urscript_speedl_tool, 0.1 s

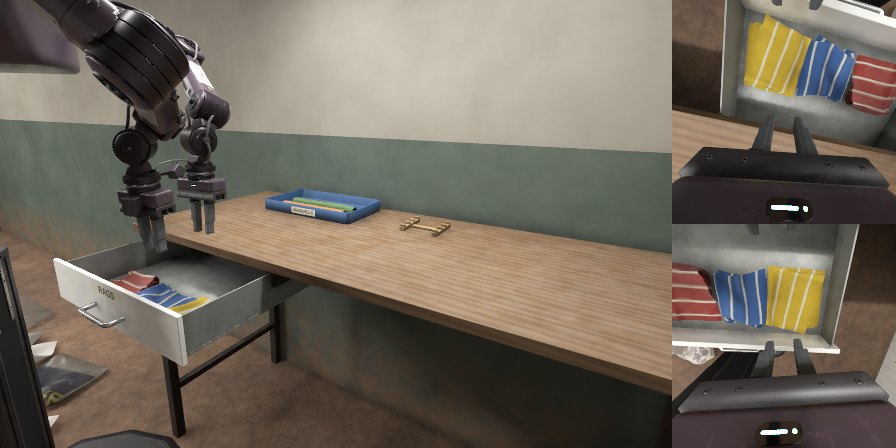R -382 279 786, 3 100 5, 90 0 -44, 27. L -320 280 915, -2 100 -5, -90 0 43, 27. Base. Camera 1202, 0 28 96, 100 0 0

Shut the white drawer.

speedl(in_tool([-0.011, 0.022, -0.004, 0.00, 0.00, -0.04]), a=5) # right
rq_move(193) # right
speedl(in_tool([0.023, 0.018, 0.009, 0.01, 0.00, -0.18]), a=5) # left
rq_move(192) # left
set_base([0.000, 0.000, 0.00])
